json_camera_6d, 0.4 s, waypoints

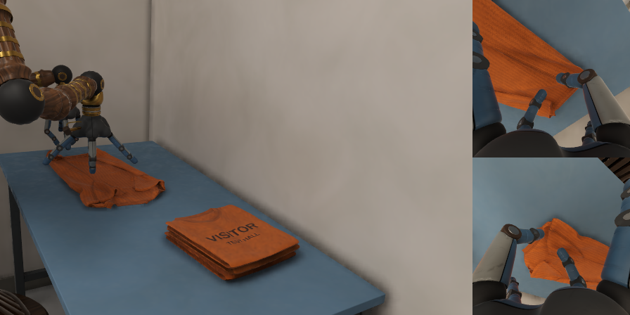R -495 28 1587, -8 95 29, -32 -30 90, 45, tips 0 -33 179, 146 0 157, 0 32 179, -143 0 160. L -734 -68 1973, -7 95 29, -90 6 -43, 35, tips 0 27 179, 146 0 158, 0 -28 179, -146 0 157. Base. Camera 1489, 7 -95 -30
{"right": {"position": [-0.495, 0.028, 1.587], "rotation": [-0.945, 0.022, -0.325, -0.316, -0.301, 0.900], "gripper": 0.045, "thumb": [0.000, -0.033, 0.179], "index": [0.146, 0.000, 0.157], "middle": [0.000, 0.032, 0.179], "ring": [-0.143, 0.000, 0.160]}, "left": {"position": [-0.734, -0.068, 1.973], "rotation": [0.426, 0.297, -0.854, -0.902, 0.062, -0.428], "gripper": 0.035, "thumb": [0.000, 0.027, 0.179], "index": [0.146, 0.000, 0.158], "middle": [0.000, -0.028, 0.179], "ring": [-0.146, 0.000, 0.157]}, "base": [0.000, 0.000, 0.000]}

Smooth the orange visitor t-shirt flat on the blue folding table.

{"right": {"position": [-0.505, 0.043, 1.614], "rotation": [-0.916, 0.053, -0.398, -0.394, -0.303, 0.867], "gripper": 0.085, "thumb": [0.000, -0.052, 0.179], "index": [0.146, 0.000, 0.157], "middle": [0.000, 0.053, 0.179], "ring": [-0.147, 0.000, 0.157]}, "left": {"position": [-0.716, -0.090, 1.953], "rotation": [0.180, 0.304, -0.936, -0.981, -0.017, -0.194], "gripper": 0.035, "thumb": [0.000, 0.027, 0.179], "index": [0.146, 0.000, 0.158], "middle": [0.000, -0.028, 0.179], "ring": [-0.145, 0.000, 0.158]}, "base": [0.000, 0.000, 0.000]}
